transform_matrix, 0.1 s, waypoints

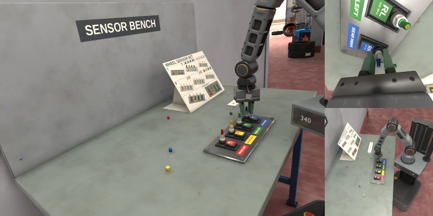R 194 -309 54, 0 0 -100, 91 -42 0, 23. Base. Camera 794 404 435, -28 -90 -34, -93 34 -13
matrix: 0.423 0.906 -0.002 0.194 0.906 -0.423 0.002 -0.309 0.001 -0.003 -1.000 0.054; gripper: 0.023
base: 0.000 0.000 0.000

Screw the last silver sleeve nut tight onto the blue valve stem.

matrix: 0.427 0.904 -0.002 0.195 0.904 -0.427 0.002 -0.310 0.001 -0.002 -1.000 0.056; gripper: 0.000
